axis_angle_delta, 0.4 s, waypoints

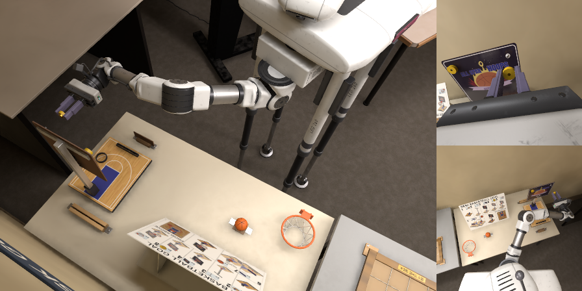R 814 -398 351, 96 28 0, 28 -96 -1, 24. Base. Camera 904 382 1220, -37 -35 -86, -72 70 2

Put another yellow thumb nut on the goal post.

position: 3.7 1.2 1.4; rotation: -0.02 -0.93 -0.37 1.3; gripper: 0.0
base: 0.0 0.0 0.0
